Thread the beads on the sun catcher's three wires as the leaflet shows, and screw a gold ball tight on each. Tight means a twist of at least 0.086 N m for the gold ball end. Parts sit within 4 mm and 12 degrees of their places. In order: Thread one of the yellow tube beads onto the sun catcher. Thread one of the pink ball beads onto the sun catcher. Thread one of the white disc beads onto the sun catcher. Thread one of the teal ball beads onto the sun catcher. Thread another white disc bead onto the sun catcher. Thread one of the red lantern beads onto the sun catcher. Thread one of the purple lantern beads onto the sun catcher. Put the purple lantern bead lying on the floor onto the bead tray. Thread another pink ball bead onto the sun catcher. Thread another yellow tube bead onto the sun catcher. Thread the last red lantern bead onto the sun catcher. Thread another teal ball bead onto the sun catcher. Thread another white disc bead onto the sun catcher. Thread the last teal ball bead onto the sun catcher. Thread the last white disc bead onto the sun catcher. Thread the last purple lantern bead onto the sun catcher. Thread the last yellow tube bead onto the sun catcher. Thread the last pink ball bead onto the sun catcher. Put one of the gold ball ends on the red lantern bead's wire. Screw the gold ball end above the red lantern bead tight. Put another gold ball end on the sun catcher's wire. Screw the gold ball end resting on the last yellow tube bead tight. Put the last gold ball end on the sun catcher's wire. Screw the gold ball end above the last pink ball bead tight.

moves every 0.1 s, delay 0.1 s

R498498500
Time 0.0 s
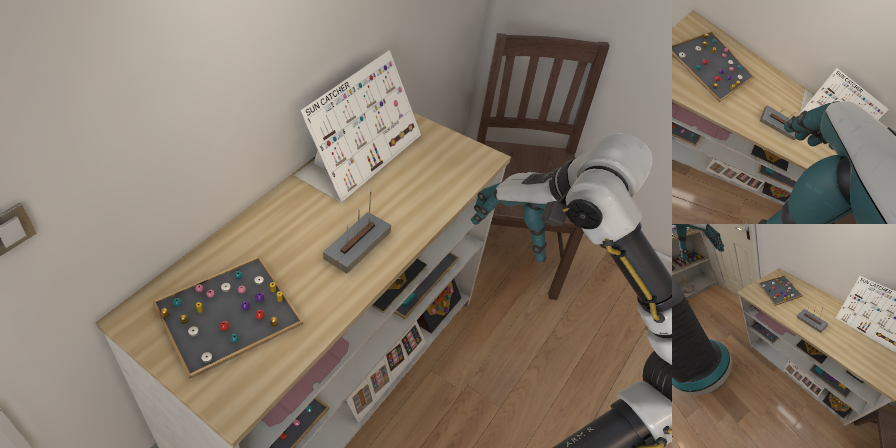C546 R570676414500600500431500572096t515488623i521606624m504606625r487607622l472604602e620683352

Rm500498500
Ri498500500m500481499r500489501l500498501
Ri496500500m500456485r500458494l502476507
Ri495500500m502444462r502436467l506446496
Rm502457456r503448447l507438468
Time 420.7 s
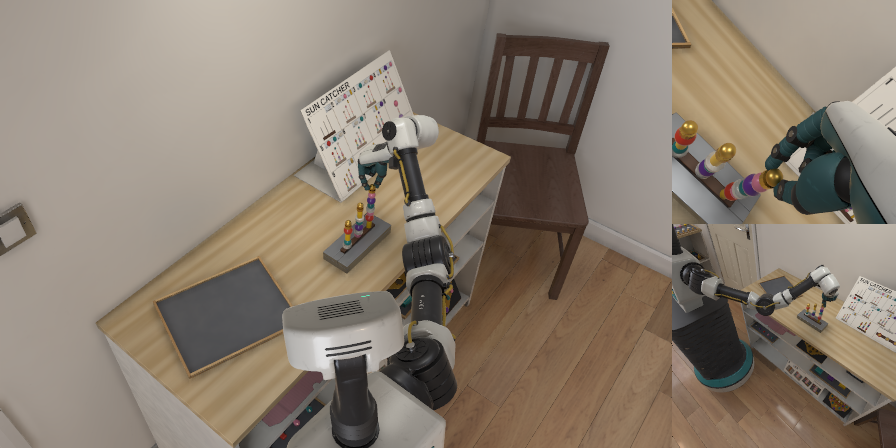C546 R526766544500600500410500544000t507537625i525554626m507545571r490540564l479540556e551748462

Rt509505498i496494497
Rt509507497i496493497
Rt510508497i496493497
Ri496493497
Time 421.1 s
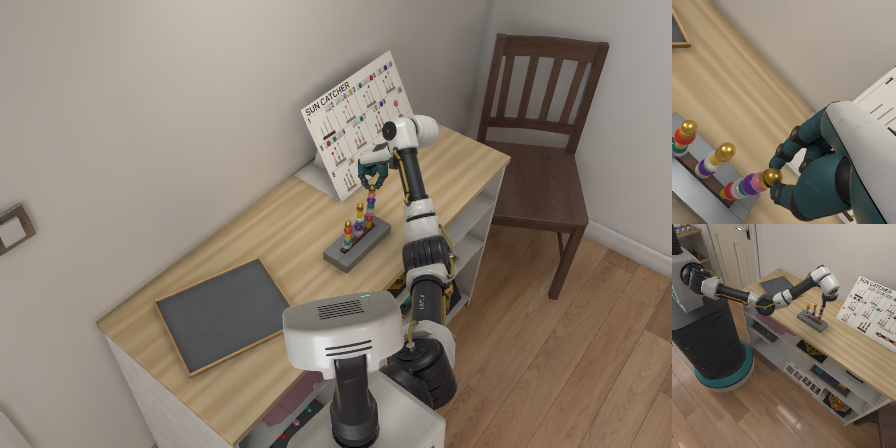C546 R526766544500600500410500544002t510534624i520556625m507545571r490540564l479540556e551748462

Rt508510497
Rt504499500i498502500
Rt503496500i499505501
Rt502495500i499506500
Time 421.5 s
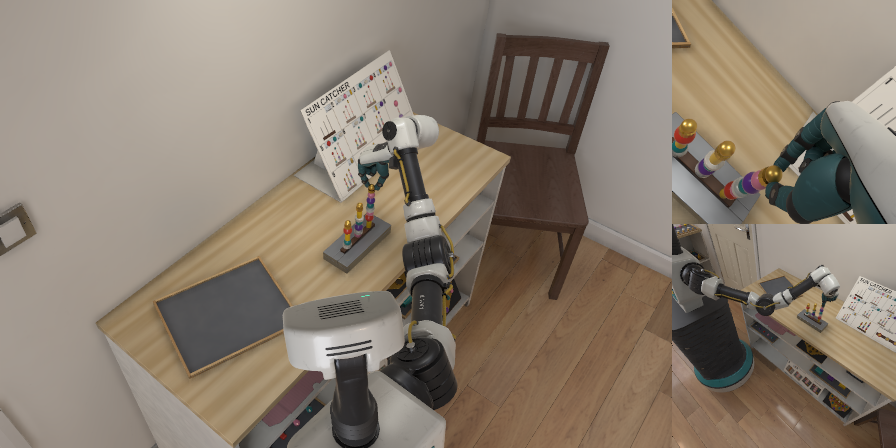C546 R526766544500600500410500544005t514532624i516558625m507545571r490540564l479540556e551748462

Rt499497500i502504500
Rt493499500i507501500
Rt488503500i511497500
Rt488506500i511494500
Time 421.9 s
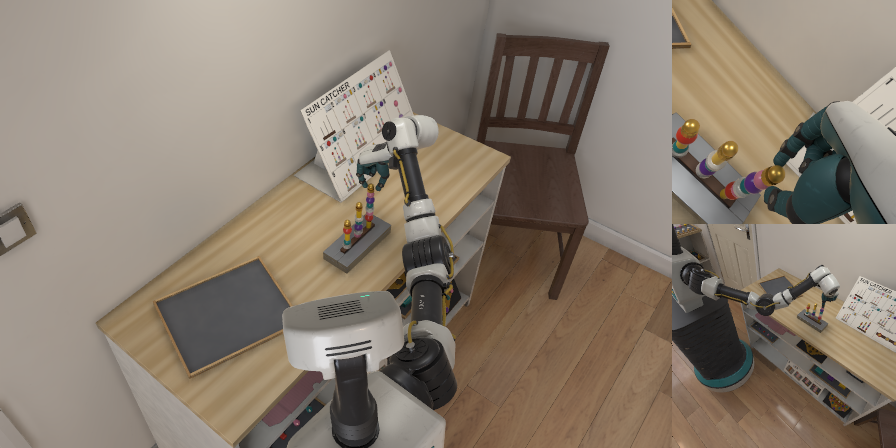C546 R526766544500600500410500544011t512528624i520563626m507545571r490540564l479540556e551748462

Rt494507500i506493500
Rt501509500i499492499
Rt507510499i495490498
Rt508510499i494490497
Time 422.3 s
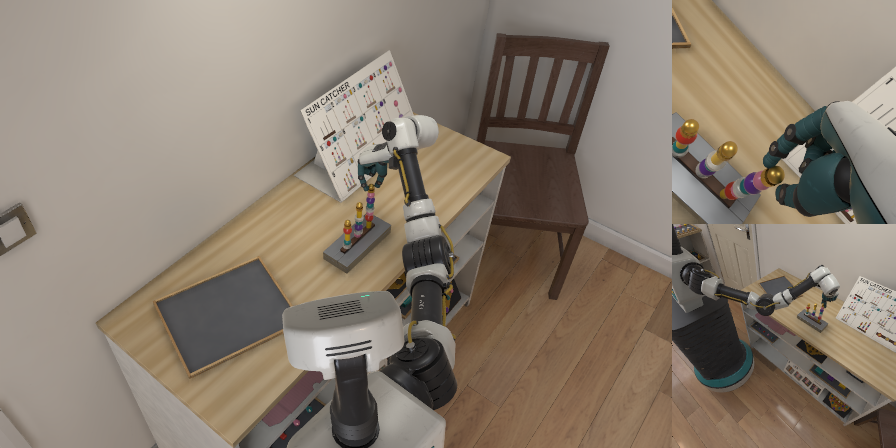C546 R526766544500600500410500544000t504537625i527555626m507545571r490540564l479540556e551748462

Rt508505499i496493498
Rt508505499i496494497
Rt509505498
Rt509506498i496494497
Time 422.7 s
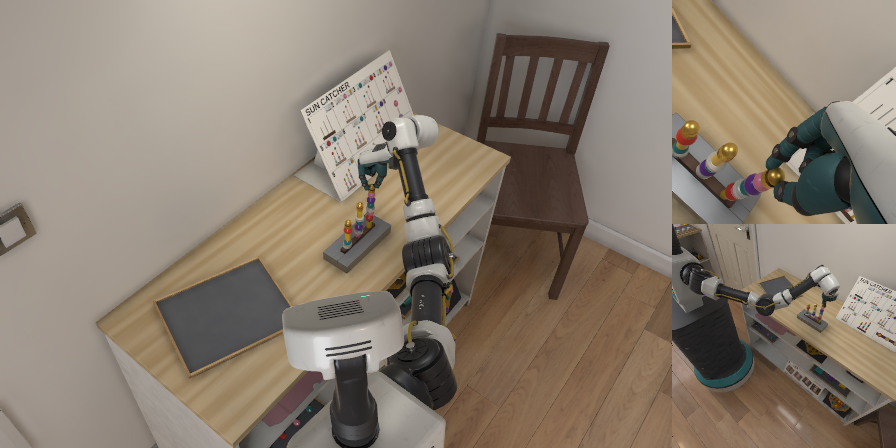C546 R526766544500600500410500544000t506536625i524555626m507545571r490540564l479540556e551748462

Rt510507498i496493497
Ri496493497
Rt509509497i496492497
Rt508510497
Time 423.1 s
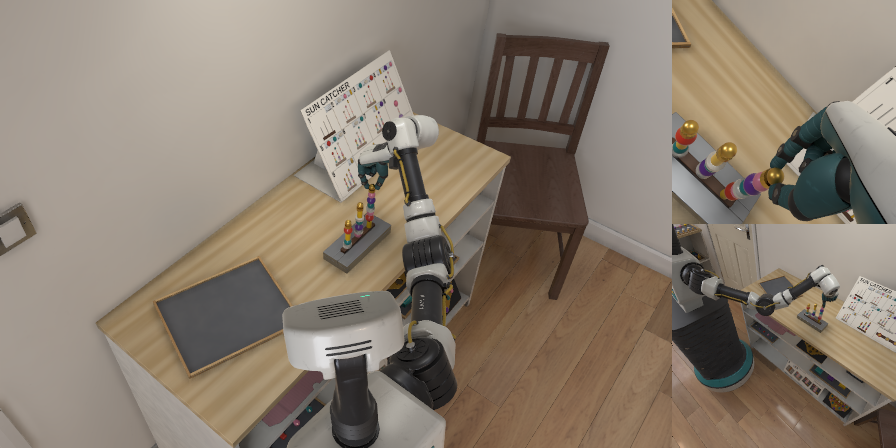C546 R526766544500600500410500544003t511533625i520557626m507545571r490540564l479540556e551748462

hold
Rt503498500i499503500
Rt502495499i499506500
Rt500495500i500505500
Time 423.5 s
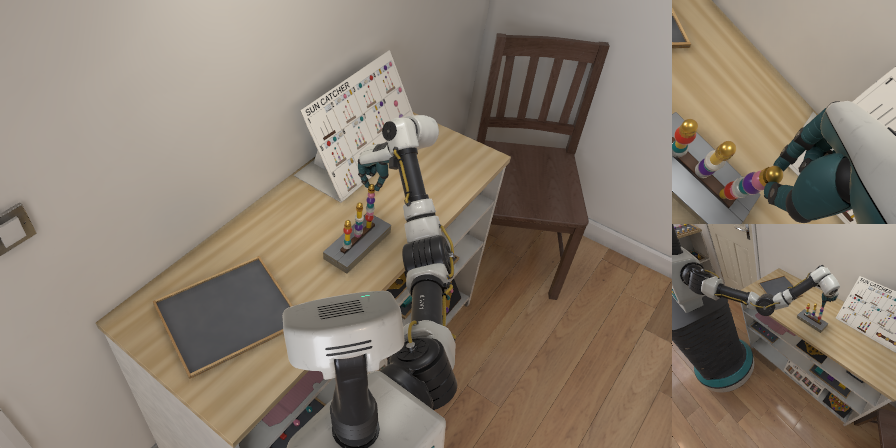C546 R526766544500600500410500544006t515531625i516559626m507545571r490540564l479540556e551748462

Rt495498500i505503500
Rt489502500i510498500
Rt487506500i512495500
Rt491507500i508494500
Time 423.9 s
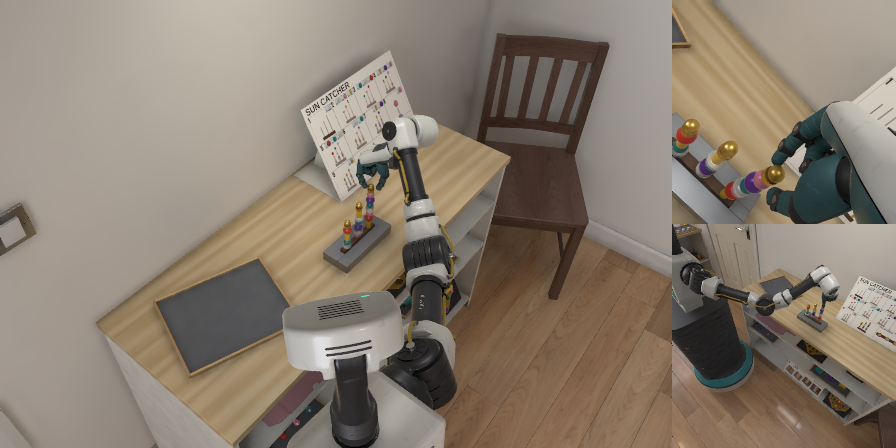C546 R526766544500600500410500544009t509529625i523562626m507545571r490540564l479540556e551748462

Rt499508499i502493499
Rt505509499i496491498
Rt508510498i494489497
Rt508505500i495493498
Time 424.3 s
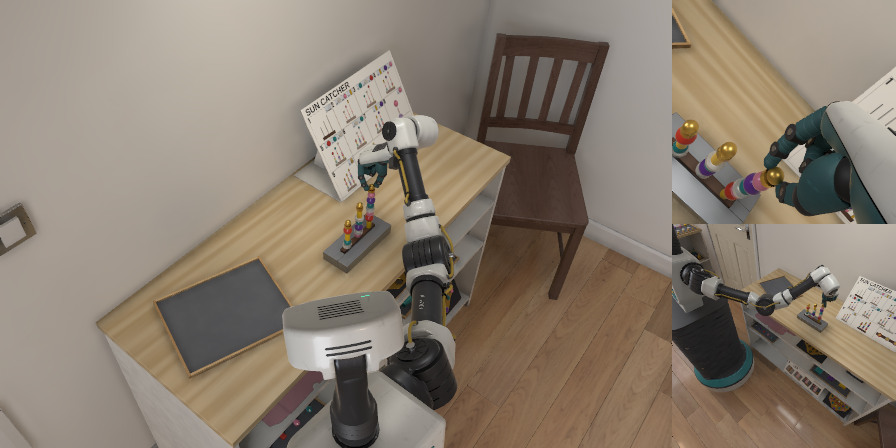C546 R526766544500600500410500544000t505538624i526555625m507545571r490540564l479540556e551748462

hold
Rt509505499
Rt509506498i497494497
Rt510506498i496493497
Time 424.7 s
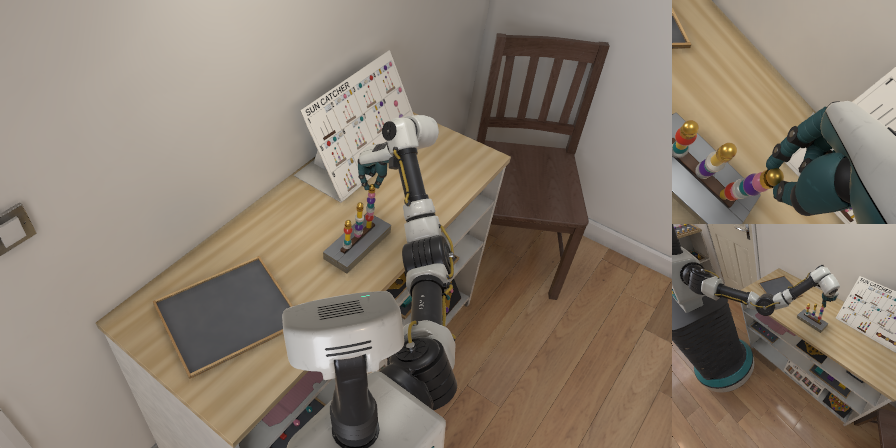C546 R526766544500600500410500544000t507536625i524555626m507545571r490540564l479540556e551748462

Ri495493497
Rt509508497i495492497
Rt509510497i497492497
hold
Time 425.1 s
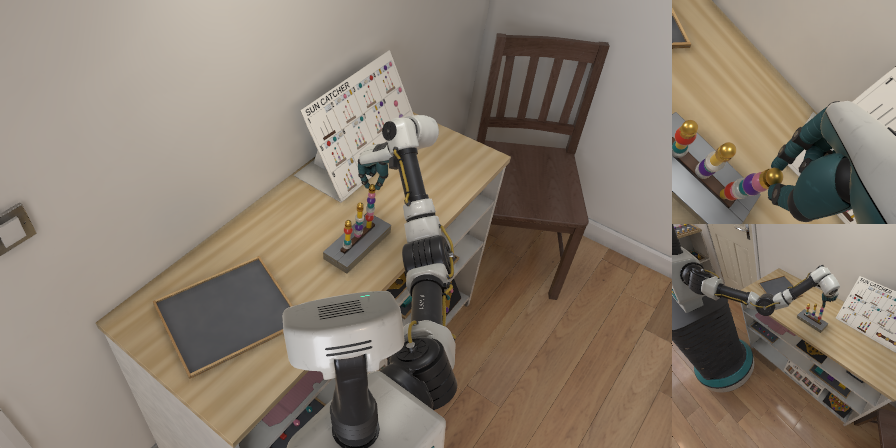C546 R526766544500600500410500544004t512533625i517557626m507545571r490540564l479540556e551748462

Rt504499499i499503500
Rt503496499i499506500
Ri499506500
Rt497497500i502504500
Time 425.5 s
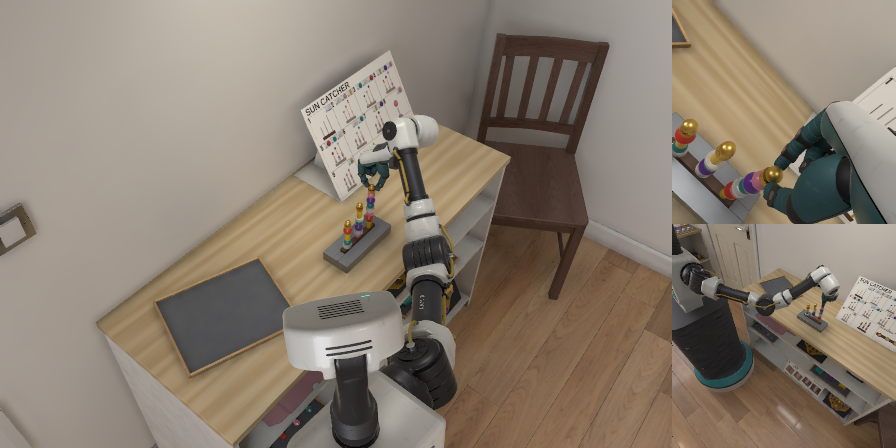C546 R526766544500600500410500544008t516530624i515561626m507545571r490540564l479540556e551748462

Rt491500500i508500500
Rt487504500i512496500
Rt488506500i511494500
Rt495507500i505493499
